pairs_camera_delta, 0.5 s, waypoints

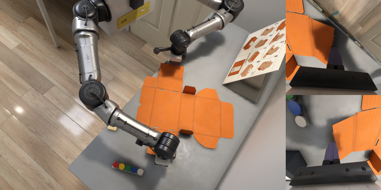R 76 262 978, -6 48 88, 17 -86 48, 0. L 160 -170 1214, -6 46 89, 17 -87 46, 0. Base. Camera 1893, 6 -47 -88

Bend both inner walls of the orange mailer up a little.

R: position x=+2 y=-3 z=+1 rotation rx=+0.7 ry=+0.0 rz=-0.2 | L: position x=-1 y=+1 z=-3 rotation rx=-0.7 ry=-0.1 rz=+0.0 grip=+5 | base forward=+0 left=+0 turn_left=+0.0
